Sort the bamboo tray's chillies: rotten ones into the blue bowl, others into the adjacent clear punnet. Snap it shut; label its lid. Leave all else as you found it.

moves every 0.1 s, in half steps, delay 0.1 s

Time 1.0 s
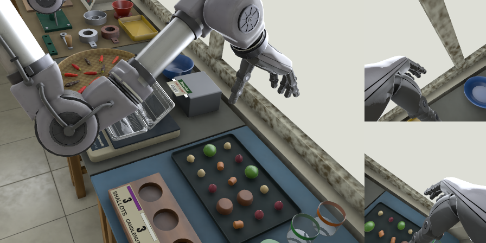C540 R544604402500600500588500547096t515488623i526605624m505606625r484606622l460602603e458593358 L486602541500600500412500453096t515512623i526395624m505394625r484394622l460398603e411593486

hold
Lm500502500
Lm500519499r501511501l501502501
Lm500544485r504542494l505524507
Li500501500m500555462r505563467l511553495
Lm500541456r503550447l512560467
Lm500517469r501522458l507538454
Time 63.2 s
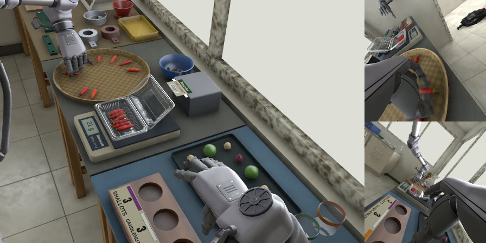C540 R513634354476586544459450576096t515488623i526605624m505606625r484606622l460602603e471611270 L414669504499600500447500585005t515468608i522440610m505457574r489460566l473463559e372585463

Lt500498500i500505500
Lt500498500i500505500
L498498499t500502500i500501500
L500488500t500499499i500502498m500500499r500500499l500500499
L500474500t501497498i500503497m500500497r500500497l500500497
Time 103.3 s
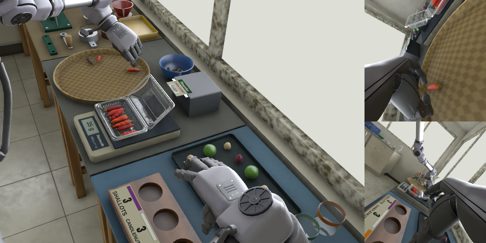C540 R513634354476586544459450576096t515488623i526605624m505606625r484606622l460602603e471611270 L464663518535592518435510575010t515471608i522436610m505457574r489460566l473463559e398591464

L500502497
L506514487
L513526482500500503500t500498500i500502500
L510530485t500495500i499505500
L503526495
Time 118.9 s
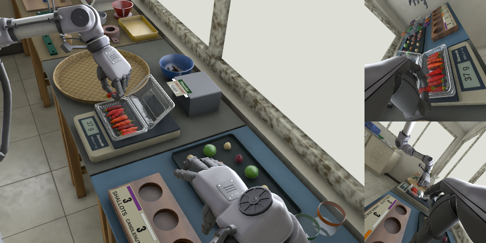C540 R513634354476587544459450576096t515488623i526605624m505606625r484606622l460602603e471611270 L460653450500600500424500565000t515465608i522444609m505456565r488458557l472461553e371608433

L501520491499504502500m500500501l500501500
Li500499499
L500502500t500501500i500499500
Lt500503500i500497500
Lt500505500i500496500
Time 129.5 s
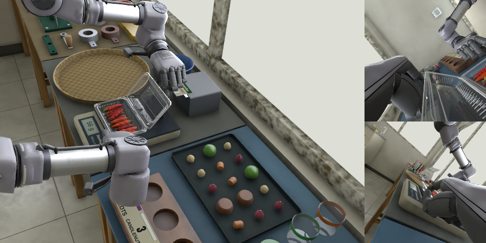C540 R464664409486585551476447581000t533578594i526610622m505540564r489537559l473536554e420593336 L497644446524582448466557575000t521456581i520453625m505457574r489460566l473463559e415584457

L464464482
L457468477
L455476473
L452484471
R500498500 L449492472
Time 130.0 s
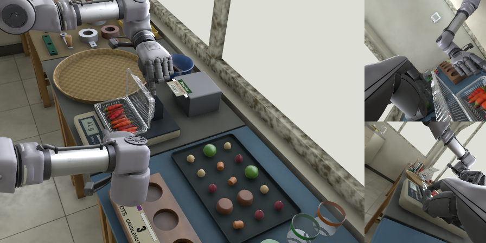C540 R464664409486585551476447581000t533578594i526610622m505540564r489537559l473536554e420593336 L486635440524582448466557575000t521456581i520453625m505457574r489460566l473463559e400591446

R497488490499494502500 L450502474
R498474479495488504500 L450510474
R526460474492484504500 L451520473
R554452475491480506500 L457526475
R573446476491476509500 L469526481
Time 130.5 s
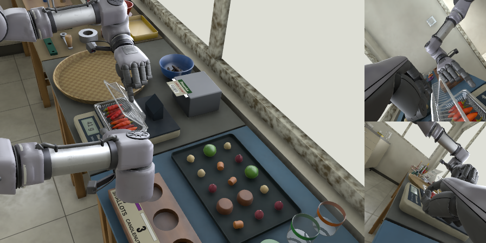C540 R467658404479586546470449581000t533578594i526610622m505540564r489537559l473536554e425593333 L472638433523582448466557575000t521456581i520453625m505457574r489460566l473463559e388593438

R572446477491476509500 L479524488
R560456481493480507500 L481526489
R540470484494486505500 L484524491
R520484492496492502500 L486522495
L491520496
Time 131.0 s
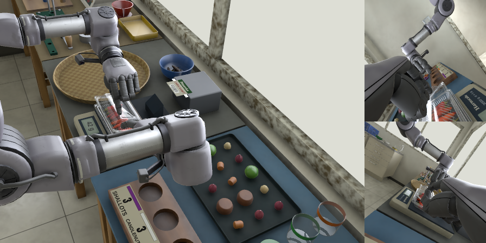C540 R482646398466587535459453578000t533578594i526610622m505540564r489537559l473536554e442592334 L467645429523582448466557575000t521456581i520453625m505457574r489460566l473463559e385593436

R499500502 L492518497
L494516498
L497512498i500501500
hold
R500500500
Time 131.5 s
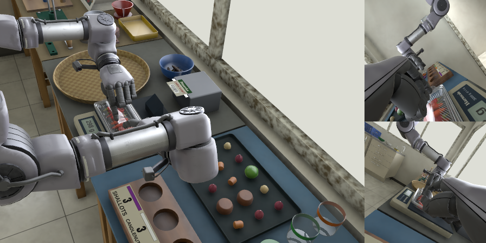C540 R482646398466588535458453578000t533578594i526610622m505540564r489537559l473536554e442592334 L465648429524582448466557575000t521456581i520452625m505457574r489460566l473463559e384593437

hold
L500500500
L498482503
L495460511
L489446541
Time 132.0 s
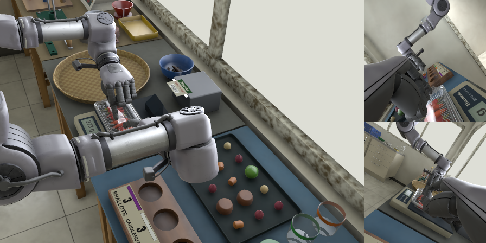C540 R482646398466588535458453578000t533578594i526610622m505540564r489537559l473536554e442592334 L465646429523582448466557575000t521456581i520454624m505457574r489460566l473463559e384593436

L482444571
L477446592
L477448596
L480458577
L487472554
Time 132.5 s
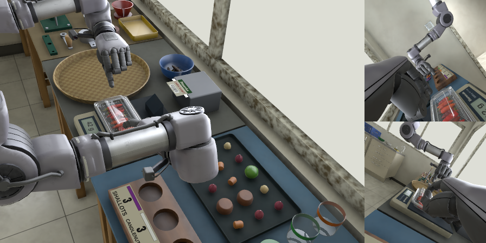C540 R482646399466587535458453578000t533578594i526610622m505540564r489537559l473536554e442592334 L460631450523582448466557575000t521456581i520454624m505457574r489460566l473463559e374593456

L492486529
hold
hold
L501500498
Li500498501
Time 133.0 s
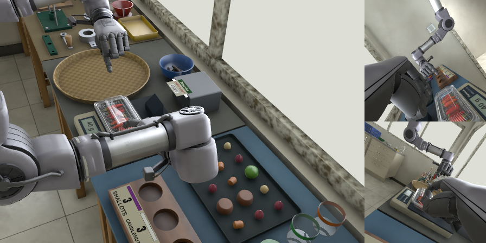C540 R482646398466588535458453578000t533578594i526610622m505540564r489537559l473536554e442592334 L458628455523582448466557575000t521456581i520454624m505457574r489460566l473463559e373593460

Lt499499507i501490503
Lt498506527i503472505
Lt495530541i504455502
Lt495553533i505454497
Lt496547516i503469496
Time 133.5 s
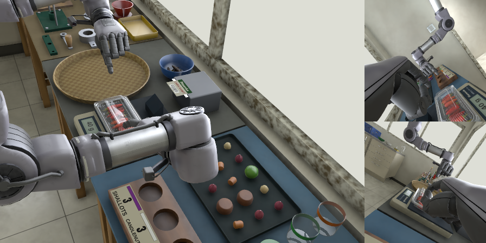C540 R482646398466588535458453578000t533578594i526610622m505540564r489537559l473536554e442592334 L458628455523582448466557575020t518472616i524418629m505457574r489460566l473463559e373593460

Lt498528502
Lt499511498
Lt500504499i500499500
Li500499500
hold
L499500502499498502500t500499500i499504501
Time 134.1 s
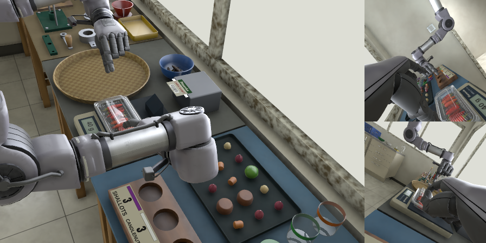C540 R482646398466588535458453578000t533578594i526610622m505540564r489537559l473536554e442592334 L458628455523582448466557575071t515512623i526395625m505457574r489460566l473463559e373593460

L501504506495494514500t500495501i499508501
L503506510489488529500t500492501i499510501
L508508513484480547500t500490501i499510500
L509508516480474559500t500490501i499510500
L510508517478472563500t500490500i499510500
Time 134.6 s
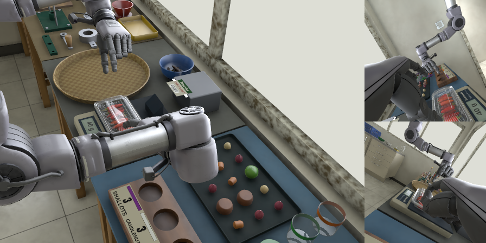C540 R482646398466588535458453578000t533578594i526610622m505540564r489537559l473536554e442592334 L459629457508581442443552564055t515502624i525408626m505457574r489460566l473463559e376593462

L513508519476470566500t500489500i499510500
L516504519477470564500t500490500i499510500
L516504519476470566500t500490500i499511500
L519504518477468564500t500490500i499511500
L521502519478468563500t500491500i499511500
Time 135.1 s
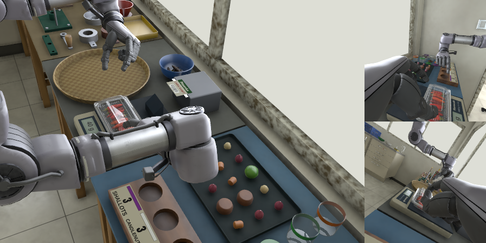C540 R482646398466588535458453578000t533578594i526610622m505540564r489537559l473536554e442592334 L461630461481561423407515535031t515487625i523425626m505457574r489460566l473463559e382592466

L522502520478466563500t500492500i500506500
L524504522475466563500t500492500i500506500
L526504523475464563500t500490500i500505500
L526504523476464562500t500498499i500505499
L527506524478464563500t500495499i499508498m500500497r500500497l500500498
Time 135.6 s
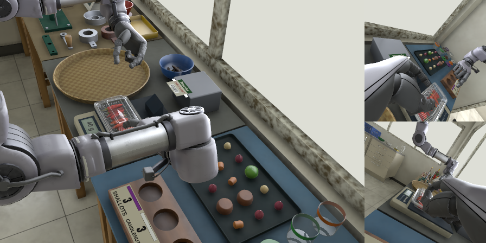C540 R482646398466588535458453578000t533578594i526610622m505540564r489537559l473536554e442592334 L468630466482529406408463506012t515473625i522436626m505457574r489460566l473463559e388590469

L529508525478464560500t500498500i500501500m500500499r500500499l500500501
L530510526476462562500t500498500i500501500l500500501
L529514525478462560500t500495499i500503499m500500499r500500499l500499499
L532520525476460562500t500499500i500498500m500500501r500500501l500499500
L533526523476458562500l500500501
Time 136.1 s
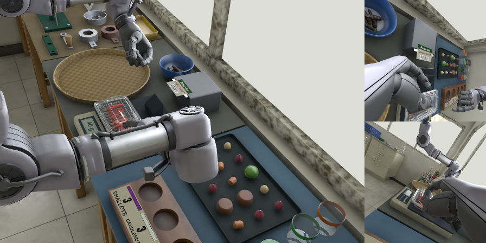C540 R482646398466588535458453578000t533578594i526610622m505540564r489537559l473536554e442592334 L477632473507503400444418493005t515469624i521442625m505456573r489460564l473462559e395588472

L532532520479460558500l500501501
L530536516479460558500
L530540513478458560500
L525540513480458559500
L521540512479458561500
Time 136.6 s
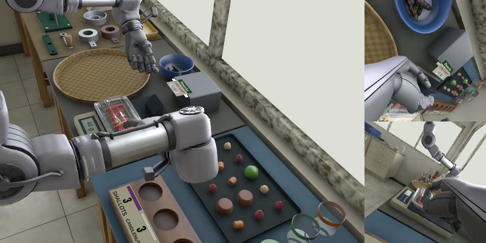C540 R482646398466588535458453578000t533578594i526610622m505540564r489537559l473536554e442592334 L486641478545497411497400502008t515470624i522438625m505457574r489460566l473463560e404585473

L518540510480460559500
L513532509484468547500
L508524506489476536500
L502514501495486518500
hold
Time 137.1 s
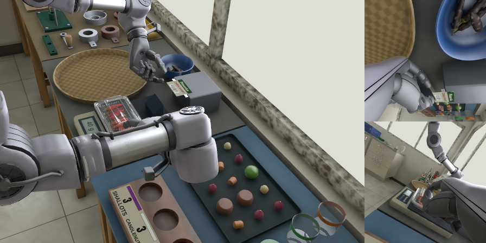C540 R482646398466588535458453578000t533578594i526610622m505540564r489537559l473536554e442592334 L491650481568510428536410522008t515470624i522438625m505457574r489460566l473463559e411582474

hold
hold
L511500491502502501500
L520502482
L523502477500502500500
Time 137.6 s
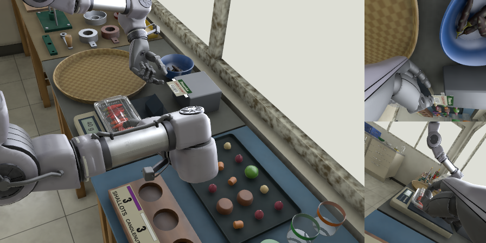C540 R482646398466588535458453578000t533578594i526610622m505540564r489537559l473536554e442592334 L492651480569511428537410522008t515470624i522438625m505457574r489460566l473463559e413581473

L520502478500502500500
L518500481
L516502484
L509502491
hold
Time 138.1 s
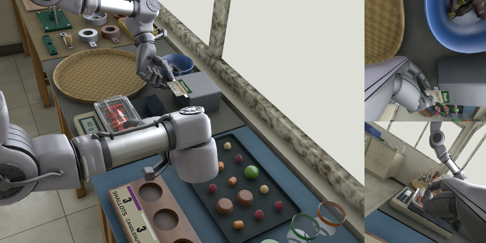C540 R482646398466588535458453578000t533578594i526610622m505540564r489537559l473536554e442592334 L497651475568510427537410522008t515470624i522438625m505457574r489460566l473463559e417580471

hold
Lt500498500i500501500
Lt500495500i500504500
Lt500495500
Lt500495500i500504500
Lt500496500i500504500
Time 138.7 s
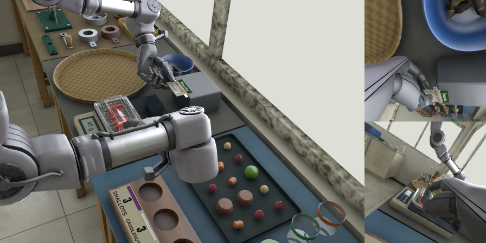C540 R482646398466588535458453578000t533578594i526610622m505540564r489537559l473536554e442592334 L497651475568511427537410522002t515466624i521441625m505457574r489460566l473463559e417580471

Lt500496500i500504500
Lt500496500i500505500
Lt500496500i500505500
Lt500496500i500505500
Lt500497499i500503499
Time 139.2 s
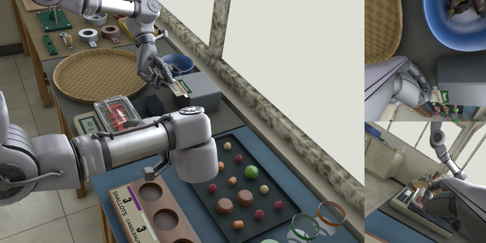C540 R482646398466588535458453578000t533578594i526610622m505540564r489537559l473536554e442592334 L497651475568511427537410522000t515460625i521447626m505457574r489460566l473463559e417580471

Lt501495498i500505497m500500497r500500498l500500498
L501492498r500500497
L500484500t501492498i500507497m500500497l500500497
L499480502m500500497r500500497
L499476502i499509498m500500497r500500497l500500498
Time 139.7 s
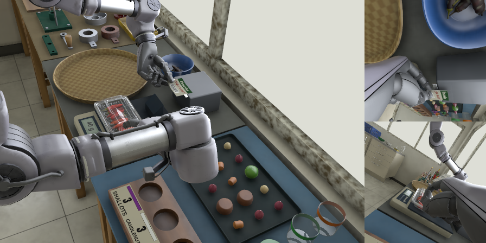C540 R482646398466588535458453578000t533578594i526610622m505540564r489537559l473536554e442592334 L497649475568511427538410522000t515458624i521447626m505456571r489460563l473463557e415581470

L497466500t501494499m500500497l500499498
L497464500
L497474500t501496499m500499498r500499499
Li499507497l500499499
Lt502495498i500505498r500499499
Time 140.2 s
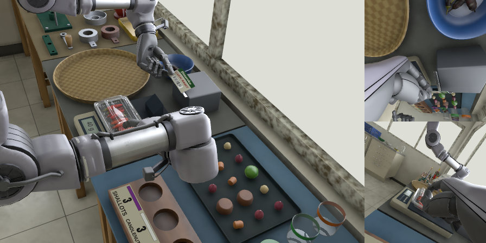C540 R482646398466588535458453578000t533578594i526610622m505540564r489537559l473536554e442592334 L497642475568511427538410522000t514458625i521450626m505456567r489459560l473462555e411584468

Lm500500501
R500500503 L497498498i500503499m500501501l500500501
R504494515499496502500 L481492485502504501500t503493498r500500501
R508490527498492503500 L462488466502506501500
R509488536495490504500 L442488447503508502500
